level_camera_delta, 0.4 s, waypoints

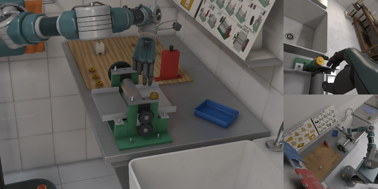R 58 674 1251, -1 100 0, -7 0 -100, 39, tips 15 20 125, 24 73 126, 6 74 126, -10 40 66, -21 39 59. Base. Camera 1739, 3 51 86, 100 -6 0

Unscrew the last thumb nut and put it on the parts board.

R524527458500522499501t500500500i500500500m500500500r500500500l500500500 B500500500
